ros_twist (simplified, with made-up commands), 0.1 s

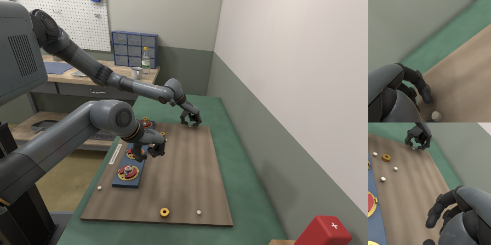R 501 -65 108, 0 0 -100, 77 64 0, 7, tips 17 30 108, 25 62 109, 6 44 75, -13 40 67. L 672 290 26, 2 0 -100, -100 -1 -2, 12, tips 17 -26 107, 26 -65 109, 6 -44 75, -13 -40 66. Base. Camera 558 -513 512, 8 86 -51, 99 -4 10

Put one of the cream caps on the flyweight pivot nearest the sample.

right_twist: {linear: {x: 0.000, y: 0.000, z: 0.000}, angular: {x: 0.00, y: 0.00, z: 0.00}}
right_gripper: {position: 0.007}
right_thumb: {thumb_x: 0.000, thumb_y: 0.000, thumb_z: 0.000}
right_index: {index_x: 0.000, index_y: 0.000, index_z: 0.000}
right_middle: {middle_x: 0.000, middle_y: 0.000, middle_z: 0.000}
right_ring: {ring_x: 0.000, ring_y: 0.000, ring_z: 0.000}
left_twist: {linear: {x: 0.000, y: -0.001, z: -0.037}, angular: {x: 0.00, y: 0.00, z: 0.00}}
left_gripper: {position: 0.006}
left_thumb: {thumb_x: 0.000, thumb_y: 0.000, thumb_z: 0.000}
left_index: {index_x: 0.004, index_y: 0.013, index_z: 0.000}
left_middle: {middle_x: 0.000, middle_y: 0.000, middle_z: 0.000}
left_ring: {ring_x: 0.000, ring_y: 0.000, ring_z: 0.000}
cmd_vel: {linear: {x: 0.000, y: 0.000}, angular: {z: 0.00}}
